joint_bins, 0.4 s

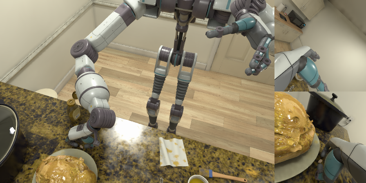R joints 71 33 -65 81 30 -109 116, 785 -285 914, 2 0 -100, 18 -98 0, 16, tips 24 33 133, 26 84 135, 9 54 93. L joints 88 55 -42 132 -148 86 -32, 671 204 1533, 80 -59 -10, -58 -81 12, 119, tips 21 14 152, 30 -130 154, 6 -130 154. Torso joints 541. Camera 1209 113 1871, -65 -20 -73, -33 95 3

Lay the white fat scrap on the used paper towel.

127 128 128 127 127 129 128 34 128 128 128 128 128 128 128 128 128 128 128 128 128 128 128 128 255 128 128 128 128 128 128 128 128 128 128
